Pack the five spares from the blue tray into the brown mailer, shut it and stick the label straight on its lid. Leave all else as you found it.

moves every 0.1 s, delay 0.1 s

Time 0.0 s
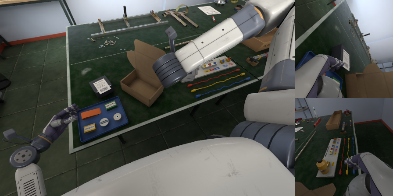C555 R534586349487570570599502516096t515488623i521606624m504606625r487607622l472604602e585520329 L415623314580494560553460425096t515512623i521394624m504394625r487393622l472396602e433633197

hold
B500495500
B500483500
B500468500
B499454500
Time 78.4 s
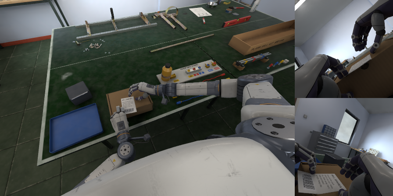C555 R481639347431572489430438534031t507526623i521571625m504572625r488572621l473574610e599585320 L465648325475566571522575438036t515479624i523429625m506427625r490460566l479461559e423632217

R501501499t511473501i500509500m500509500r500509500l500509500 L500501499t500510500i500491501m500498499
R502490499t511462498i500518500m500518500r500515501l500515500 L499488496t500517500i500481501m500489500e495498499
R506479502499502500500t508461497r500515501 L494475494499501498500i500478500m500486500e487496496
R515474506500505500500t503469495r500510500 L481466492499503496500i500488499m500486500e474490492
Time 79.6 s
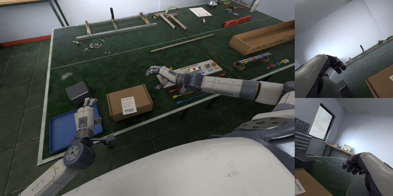C555 R508617361430569516446434552071t516503625i521589625m504589625r488590622l473591608e620575302 L440623317494571570524569432071t515496624i523410625m506411625r490460566l479461559e392614206

R505498503 L500501500
hold
hold
R486511496499495499500t499502500i500496500m500496500r500497500l500497501 L511506500t500495500i500505500m500504500
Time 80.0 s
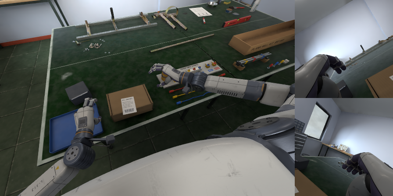C555 R511616362430569519448433553071t516504625i521589625m504589625r488590622l473591608e622574299 L440623317493571570524569432071t515496624i523410625m506411625r490460566l479461559e392614206

R472522492497490499500t499511500i500488500m500488500r500488500l500488501 L524513500501499502500t500486500i500514500m500512500
R461529490497487499500i500488500m500488500 L536520501502499504500m500512500e532525507
R459532489496486498500t500510500i500488500m500488500r500488500l500490500 L542524501502499505500t500488500i500512500m500512500e537526509
R460531488497486498500t500510500i500495500m500495500r500495500l499493499 L546525500502499505500t500490500i500511500m500512500e541525509
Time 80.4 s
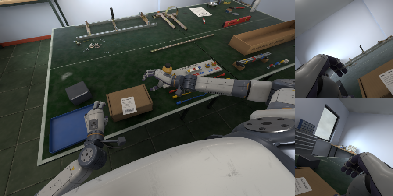C555 R499625358429570507441435548051t515513625i521578625m504579625r488579622l473580610e616577306 L450629317490569571522571434047t515484624i523423625m506422625r490460566l479461559e399620207

R466526489497488498500t500509500i500495500m500495500r500495500l500497500 L547525499502498505500t500491500i500510500m500511500e543523508
R479516492498493498500t500501500i500498500m500499500r500496500l500497500 L547524499503498504500t500492500i500504500m500505500e542520508
R492506497t501506498i500493499m500495499 L545523500503499504500t500497500i500503500m500503500
Rt501504499i500498500m500499500 L538520500502500504500t500501500i500499500m501500500
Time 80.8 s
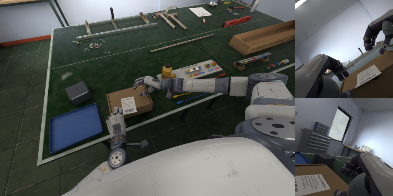C555 R488633354431572495433439541038t515520625i521573625m504573625r488573622l473575609e605581317 L469639317484566573519575437027t515474624i523432625m506432625r490460566l479461559e416630211

R501500500500500500500t501513497i500495499m500497499 L529515500501500503500t500497499i500503500m500503499r500500499
Rt500502500i500499500m501500500 L515508500t500501500i500499500m501500500r500499500
Rt499497501i500502500m500500501 L506504500t500496500i500501500m500502500
Rm500501501 L500501500t501492498i500503499m500503499r500499498l500500498
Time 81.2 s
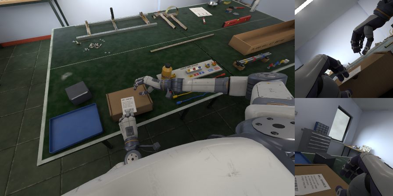C555 R488633354431572495433439541027t516528623i521568625m504571625r488572622l473574609e604580317 L479644318481564574517577438025t515473624i523433625m507434625r490460566l479461559e427633213

Lt501489497i500505499m499505498r500500497l501500497
Lt500502500i500500501m500499500r500501501l500500501
Lt499506502i500498501r500500502l500500502
Ll500500502
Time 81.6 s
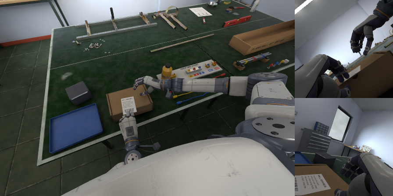C555 R488633354431572495433439541034t515523624i521571625m504572626r488572622l473574609e604580317 L479644318481564574517577438017t515468623i523435625m506436624r491460565l479461558e427633213

R501500500 Lt500503501
hold
hold
hold
R499507500 L498500508500500501500t500497499i500501499
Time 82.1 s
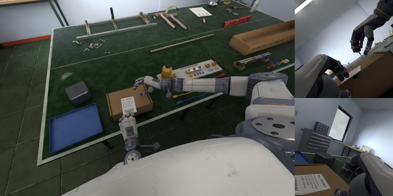C555 R488633354431572495433439541034t515523624i521571625m504572626r488572622l473574609e605580317 L479644318481564574517577438023t515473624i523434625m507434625r490459566l479461559e427633213

R499513501 L496499515t501492498i500503499m500502499r500500498l500500498
R499517501 L495499518t500498500i500501500m500500501r499500500l500501500
R500515501 L496500516t500496500i500502500m500502500r500500499l500500499
R500510500500499501500 L497501511t499500501i500503501m500503501r500500501l500500501
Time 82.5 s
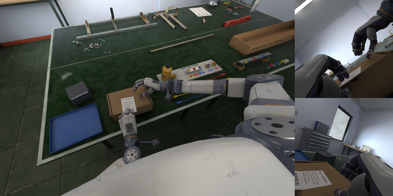C555 R488638354431572495433439541034t515523624i521571625m504572626r488572622l473574609e603583317 L478643322481564574516577438017t516467623i523436625m507435624r490459565l479461558e427633216

L499500506t500498500m500505500
Rt500496501 Lt500498500i500504500m500505500
Rt499494501 Lt500497501i500505500m500505500
Li500505500m500505500
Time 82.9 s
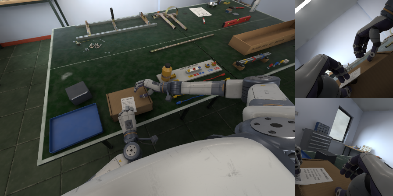C555 R488640355430571494433438541030t516526624i521571625m504572626r488572622l473574609e602584317 L477644325481564574516577438013t515467624i523439626m507439625r490459566l478461559e427633219

Rt498493501 Lt500497500i500505500m500505500
Rt498492501 Lt500494500i500506500m500505500
Rt498491501 L499499501i500506500m500505500
L499494503t500495500i500505500m500505500
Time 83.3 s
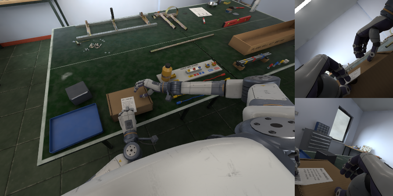C555 R488639355430571494433438541031t516526624i521571625m504572626r488572622l473574609e602584317 L477644325481564574516577438002t515462625i524445626m507446625r490459566l478461559e427633218

Rt498490501 L498490506t500497499i500502499m500501499e498499507
L498487507t500493497i499503498m499503498r500500499l500500499
Rt498489502 L498486507t501490496i499505498m499504497r500500497l501500497
L498485506t501489496i499505498
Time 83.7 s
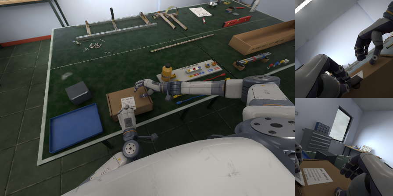C555 R488639355430571494433438541032t516525624i521571625m504572626r488572622l473574609e602584317 L476640327481564574516577438000t515461625i524447626m507447625r490459566l478461559e427633220

Rt498489502 L499487506i499506497m500505497r500500497
Rt498488501 L499492504i498506498r500500497l501500498
Ll500500498
Rt498487501 Lm499505498r500500497l500500498
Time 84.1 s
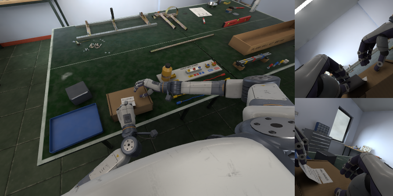C555 R488639355430571494433438541032t515525625i521571625m504572626r488572622l473574609e602584317 L476635329481564574516577438000t515459624i524448625m507448625r490459562l479461556e427633222

Lr500500497l500500498
Ll500499498
Rt497486501 L499496503r499499497l500499498
Rt497486500 L498489506
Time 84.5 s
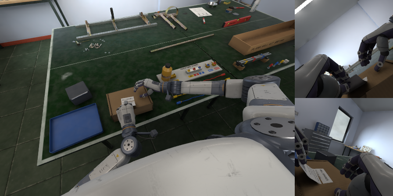C555 R488639355430571494433438541032t515524625i521571625m504572626r488572622l473574609e602584317 L476635329481564574516577438000t515460624i523449626m506448625r491460559l479460553e427633222

L498483509
Rt497486500 L498481509t500489496i499505498m500504498r500499499l500499499
Rt496486501 L498479508
L498480508e499498512
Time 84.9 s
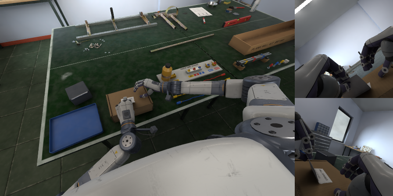C555 R488639355430571494433438541034t516523624i521571625m504572626r488572622l473574609e602584317 L475630332481564574516577438000t515459624i523449626m506448625r490459557l478459552e427633225

Rt496486501 L498482510r500499499l500499499e500497514
Rt496486501 L498482511e501497514
R503500504 L499485513500498500500
R507491509 L498488517500497500500
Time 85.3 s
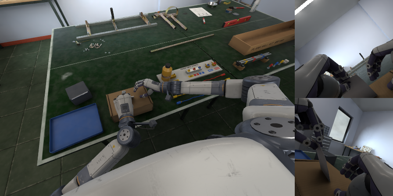C555 R488639355430571494433438541034t516523624i521571625m504572626r488572622l473574609e602584317 L474622335481564574516577438000t515459624i523448626m506448625r490458556l478458551e428632230

R507485518 L499493522500495500500
R504483525 L499496525500494500500
R499485529t501507500 L500499524500494500500
R497488530t503511500 L499501520500495500500
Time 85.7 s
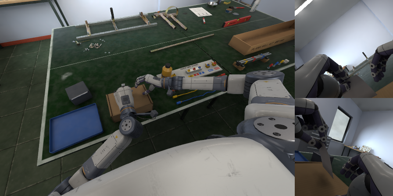C555 R489634360430572494433438541047t512510625i521571625m504572626r488572622l473574609e602579319 L473618343476564573520577439000t515459624i523448626m506448625r490457556l478458551e433631236

R497493522t503512500 L499502513500497500500
R498496511t502507499 L499501506500498500500
hold
R500500500
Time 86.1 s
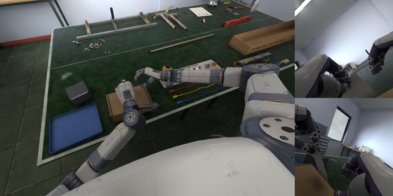C555 R488631369430572494433438541036t515521625i521571625m504572626r488572622l473574609e599576323 L473619349473564571523577440000t515459624i523448626m506448625r490457556l478458551e437631241

hold
L500503499
L501509498e497500498
L502514496500500499500e497501496
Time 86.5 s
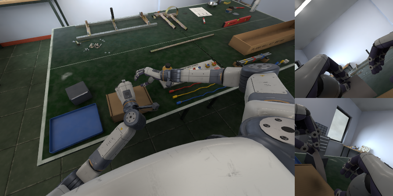C555 R488631370430572494433438541034t515522624i521571625m504572626r488572622l473574609e598576323 L473619349472564571523577440000t515459624i523448626m506448625r490457556l478458551e437631241

L502516493
L503516490
L504515489
R498500499 L505514489
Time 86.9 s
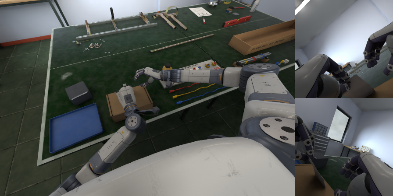C555 R488631369430572494433438541034t515522624i521571625m504572626r488572622l473574609e598576323 L474625346473565571524576440000t515459624i523448626m506448625r490457556l478458551e436631238

R488501496 L504515489
R477502492500500499500 L503515490
R471502490 L503516491
R470502490 L503517493
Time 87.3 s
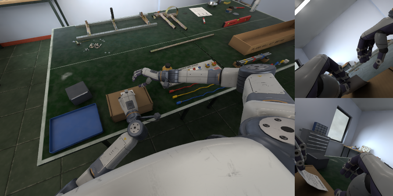C555 R484631368431572494433438541034t515522624i521571625m504572626r488572622l473574609e596578324 L476631342473564571524576440000t515459624i523448626m506448625r490457556l478458551e436633233

R470504490 L503517494
R472507490501499500500 L502516495
R476508491 L501510497
R480508493500500500500
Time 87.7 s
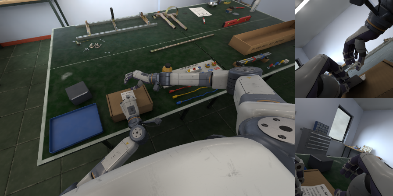C555 R472633364431572494432439540034t515522624i521571625m504572626r488572622l473574609e590583326 L477638339473564571524576440000t515459624i523448626m506448625r490457556l478458551e437633231

R489505496
R496502498
hold
hold
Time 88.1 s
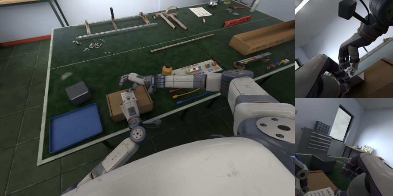C555 R467635362431572494432439540034t515522624i521571625m504572626r488572622l473574609e586586326 L477639339473564571524576440000t515459624i523448626m506448625r490457556l478458551e437634230

R500501500
R499505499
R498510498
R498513498 L500499499
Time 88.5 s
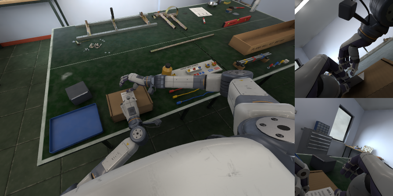C555 R467636362431572494432439540034t515522624i521571625m504572626r488572622l473574609e586587326 L477638339473564571524576440000t515459624i523448626m506448625r490457556l478458551e437634230

R499512499 L500498499t500493497i499504498m500503498
R500508500 Lt500498499i500501499m500501499
Lt500501500i500499500m500499500
Rt498494502 L500500501t500503500i500497500m500496500
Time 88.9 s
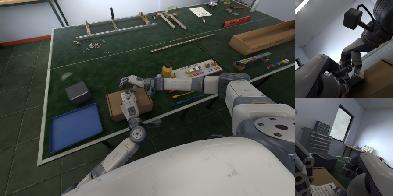C555 R466639361431572494432438540030t517527623i521571625m504572626r488572622l473574609e584589326 L477638339473564571524576440000t515460624i524448625m506448625r490457556l478458551e437634230

Rt497493502 Lt500505500i500495500m500494500
Rt497491502 Lt500510500i500489500m500491500r500500503l500502503
Rt497490501 Lt500511500i500491500m500493501r500501504l500501503
Rt497489501 Lt500510500r500502507l501502506
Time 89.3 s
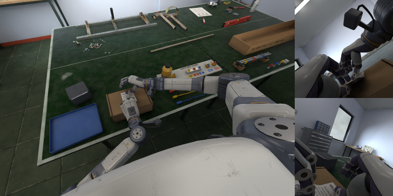C555 R466639361431572494432438540029t517527624i521571625m504572626r488572622l473574609e584589326 L477638339473564571524576440007t515465624i524443625m506442625r490458556l478458551e437634230

Rt496489501 Lr500501504l501501503
Rt496488501 Lt500504500r500500504l501502504
Rt495487501 Lr500500502l501501503
Lt500501500r500500502
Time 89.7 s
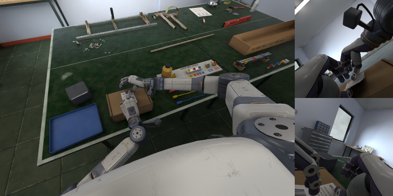C555 R466639361431572494432438540030t516526624i521571625m504572626r488572622l473574609e585589326 L477638339473564572524577440021t515473624i524437625m506438625r490459562l479460556e437633231

Rt495486501 Lr500500502l500500502
Rt495486501 Lt500499501r500500502
Rt495485501 Lt500496501
Rt495485501 Lr500501501
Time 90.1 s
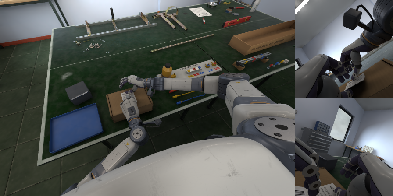C555 R466639361431572494432438540031t516526624i521571625m504572626r488572622l473574609e584589326 L477638339473564572524577440022t515474624i524437625m506438625r490459565l479461559e437634231

Rt495484501 L501501497t500496500e498500500
L503500491e498500496
Rt495483501 L505500485t500508499i500491500m500490500e499501491
L504500480e499502486
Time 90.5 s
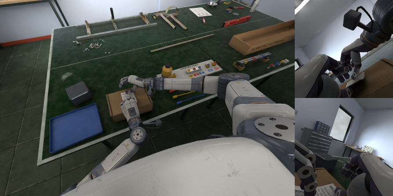C555 R466639361431572494432438540032t515525624i521571625m504572626r488572622l473574609e584589326 L477638337473564571524576440017t515470625i524437625m506438625r490460566l479461560e436634230

Rt495482501 L502500476e496503483
L499499474
Rt495481501 L493503477499502500500
L483508483499503500500
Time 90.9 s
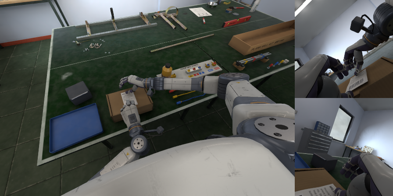C555 R466639361431572494432438540032t515524624i521571625m504572626r488572622l473574609e584589326 L479637328473564572524576440035t515478624i524428625m507428625r490460566l479461560e435634224

L475512490499505500500
Rt495481501 L470515493498505500500
L471516495498505500500
Rt495481500 L476515496498504500500e471490491
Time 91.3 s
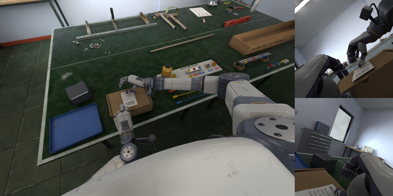C555 R466638361431572494432438540033t515523624i521571625m504572626r488572622l473574609e584589326 L470642322477566572520575437035t515478624i524428625m507428625r490460566l479461560e424632216

R504508495 L484516498499503500500
R507506487t496481500 L492517500
R510505479t497480500 L498514500
R512506474 L501507500
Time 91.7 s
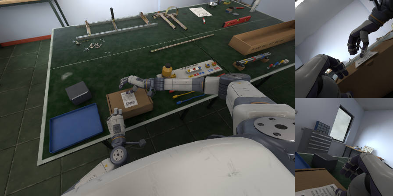C555 R467638359431572494432438540033t512524624i521571625m504572626r488572622l473574609e586590325 L463648321480567572517574436035t515478624i524428625m507428625r490460566l479461560e416630213

R512507471t500481501
R512508471
R511508471t502482501 Lm500504499
R511509471t503481501 Li500503500m500505499
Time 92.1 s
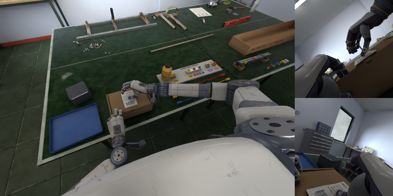C555 R471638349431572494432438540034t511523624i521571625m504572626r488572622l473574609e593592319 L463649321480566573517575436038t515478624i524426625m506425626r490460566l479461560e416630213

R509508477t504482501
R506507487 Lm500506499
Rt503483501 Lm500507500
Rt502484500 Li500504500
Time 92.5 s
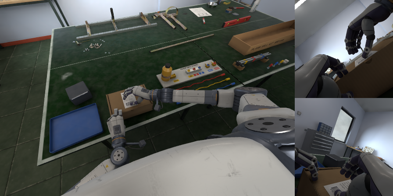C555 R474639341431572494432438540036t514521625i521571625m504572626r488572622l473574609e598595313 L463649321480566573517575436038t515478624i524426626m506425625r490460566l479461560e416630213

Rt502484500 Lm500508500
R498507499t502485500 Lm500508499
R490507496
R481507494 Li500503499m500508498
R478507503t501487501
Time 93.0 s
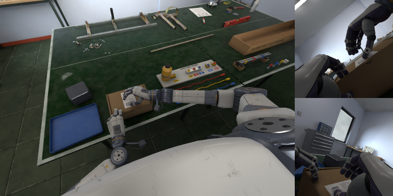C555 R473639340431572494432438540037t516520624i521571625m504572626r488572622l473574609e597595314 L463649321480566573517575437037t515478624i524427626m506426626r490460566l479461560e415630213

R480507517t500489501 Lm500509497
R483507529t497491501
R484507536t494493501
R486506539t493494501
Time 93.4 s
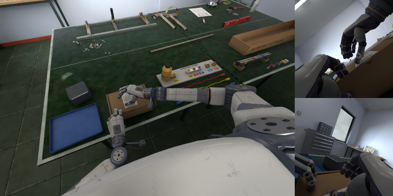C555 R465639344431572493432439540040t524517624i521571625m504572626r488572622l473574609e590596319 L463649321480566573517575437037t515478624i524428625m506426626r490460566l479461560e415630213

R487505539t491494501 Lm499510497
R494505535t490495501
R502505529t488495500
R516506523t487496500 Lm500510497
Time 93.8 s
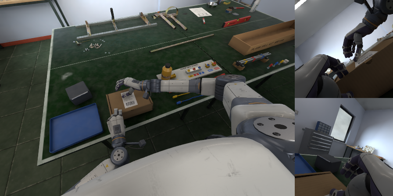C555 R461638358431572493432439540038t524519625i521571625m504572626r488572622l473574609e582591327 L463649321480566573517575437036t515478624i524428625m506426625r490460566l479461560e416630213

R527506517t485495500 L500505500m500511497
R530505508t485494499 Li499503500
R526505496t487493499
R520506482t490491500
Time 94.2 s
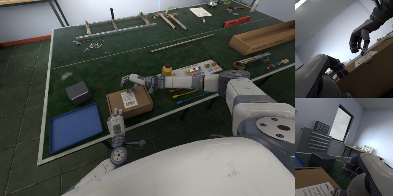C555 R469638364431572494432438540032t514525624i521571625m504572626r488572622l473574609e585587327 L463649321480566573517575437036t515478624i524428625m506426625r490460566l479461560e416630213

R517506471 Lm500511497
R515505465t497488501
R515505464t502486502 Li500502500
R514506464t504485502 Lm500512497
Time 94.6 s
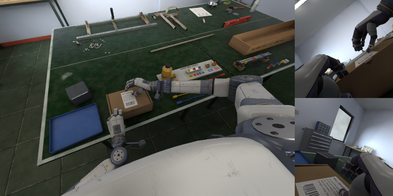C555 R476639354431572494432438540029t505527623i521571625m504572626r488572622l473574609e595588321 L463648321480566573517575437036t515478624i523428625m506427625r490460566l479461560e416630213

R513506467t506485502
R508506478
R504505491t506485502 Li500501499
Rt506485502
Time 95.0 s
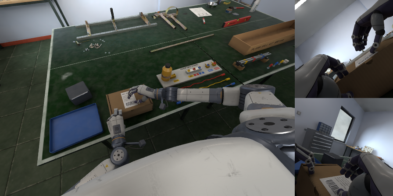C555 R480639343431572495432438540032t510525623i521571625m504572626r488572622l473574609e602591313 L463648321480566573517575437036t515478624i524428626m507427626r490460566l479461560e415630213

Rt506485502
Rt505485501 Lm499512497
R501499499t504472499i500512500m500512500r500512500l500512500 L500498498t500513500i500487500m499498498
R502487499t504463497i500518500m500517500r500514500l500515500 L500486495498501499500t500517501i500479500m499491499
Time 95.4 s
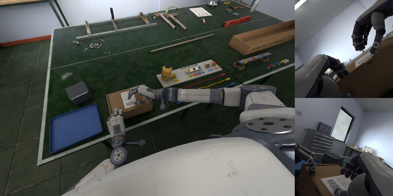C555 R481639342431572494432438540034t515523624i521571625m504572626r488572622l473574609e602591313 L463648321480566573517575437036t515478624i524428625m507427625r490460566l479461560e416630213

R508477502500503500500t502463496m500516500r500514500 L491473493498502498500i500482500m499487499
R517473506501506500500t499474495i500508500r500509499 L477466493498503496500t500508500i500492500m500486501e469485493
R528473510502510501500t498501500l500503499 L463465493498505495500i500500501m501491501e455475491
R537475514503513502500t497516503r500503500 L454465494499506494500i500502500e447466488
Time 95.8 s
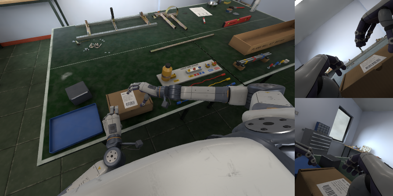C555 R484631343431572497434438542089t519485621i521589625m504589626r488587622l473589609e607587310 L459640318484568571518573434067t515495625i524409625m505416624r490460566l479461560e410627210

R542478516503514502500t497518503 L454466494499506493500e448460485
R544478517503515501500t498513502 L456468495498506494500m500499500
R542479516503515501500 L468476496498505495500
R539481515502514501500 L484488498
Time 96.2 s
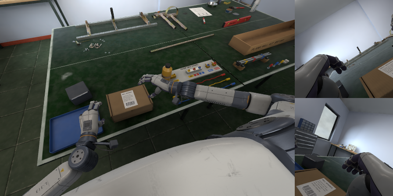C555 R500622350430571513444435552073t516502624i521589625m504590626r488590622l473592608e618587296 L442626316496571571518570431069t515496624i524411625m507411625r490460566l479461560e389612205

R529486511502510502500
R514493506501505501500
hold
hold
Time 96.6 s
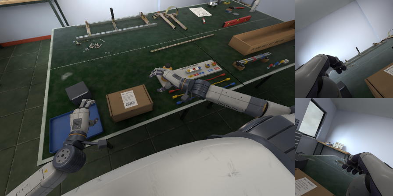C555 R511616354432569524452433557070t515504625i521589625m504590626r488590622l473592608e623587285 L438623315499571570518569430069t515496624i524411625m506411625r490460566l479461560e385607203

R500501500
hold
hold
hold
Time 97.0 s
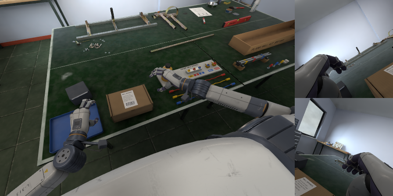C555 R512616355432569524452433557070t515504625i521589625m504590626r488590622l473592608e623587285 L438623315499571570518569430069t515496624i524411625m506411625r490460566l479461560e385607203

hold
hold
hold
hold
